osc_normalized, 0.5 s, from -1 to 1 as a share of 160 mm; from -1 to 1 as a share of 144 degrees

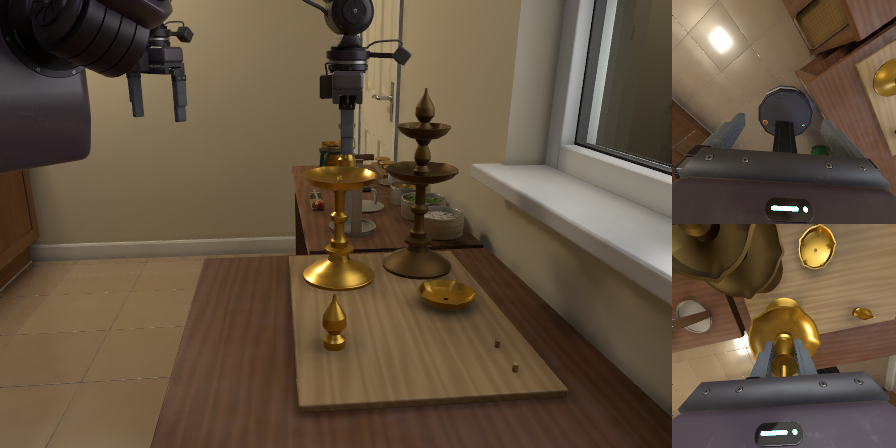R 445 -338 251, 0 0 -100, -85 -53 0, 28. L 373 43 285, 0 0 -100, 0 -100 0, 110. Base. Camera -331 -824 409, 80 52 -31, 55 -84 1

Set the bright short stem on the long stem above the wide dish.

[-0.022, 0.042, -0.060, 0.005, 0.001, 0.013, 0.99, 0.000, 0.000, 0.000, 0.000, 0.000, 0.000, -1.00, 0.000, 0.000, 0.000]
